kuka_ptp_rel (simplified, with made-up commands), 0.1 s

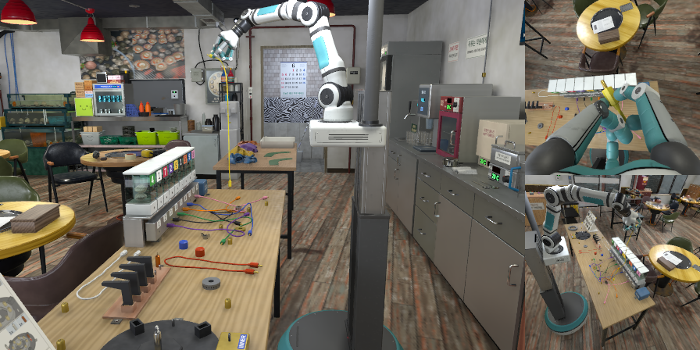R joints 40 13 77 38 62 98, 642 -304 1580, 70 12 -70, -57 -48 -66, 39, tips 0 28 100, 13 -1 144, 16 22 108, -16 22 109, -13 -2 144. Torso joints 919. Base. Camera 183 1751 1418, 10 -97 -21, -99 -11 -1

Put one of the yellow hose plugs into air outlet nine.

PTP_REL {A1 1.38, A2 1.51, A3 -0.25, A4 2.65, A5 -2.79, A6 -3.94}
GRIP(38.7)
